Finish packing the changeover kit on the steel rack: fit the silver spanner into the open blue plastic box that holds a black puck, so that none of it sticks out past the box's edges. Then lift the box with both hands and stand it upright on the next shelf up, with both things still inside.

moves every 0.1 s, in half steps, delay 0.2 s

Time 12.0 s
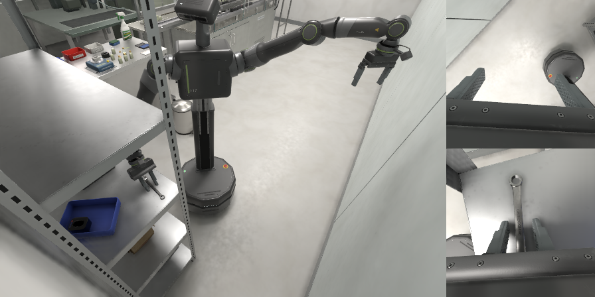C546 R424711393536587465430500429036e383692476 L653608457500600500401500483110e598573501

R499498502
R499498502500500500464
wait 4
R498498501
hold
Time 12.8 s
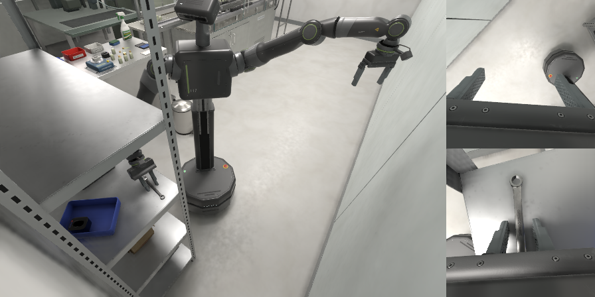C546 R424711393535587465430500429036e383692476 L653608457500600500401500483110e598573501

hold
hold
hold
hold
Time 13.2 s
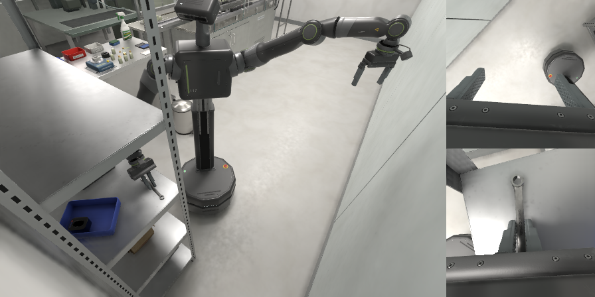C546 R424711393535587465430500429013e383692476 L653608457500600500401500483110e598573501

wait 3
R496498505
hold
hold
R498498501
hold
R498494501
R498476501
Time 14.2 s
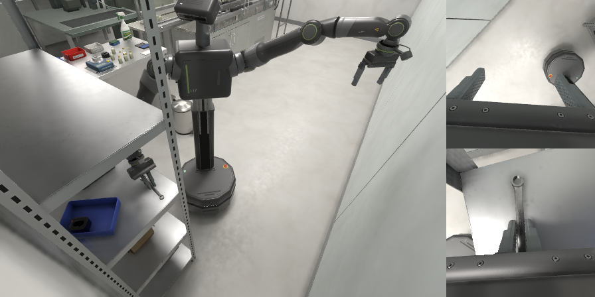C546 R424711394535587465430500429013e383692477 L653608456500600500401500483110e598573501

R498452501
R494426500500504500500
R491416495500510500500
R482444489500522500500
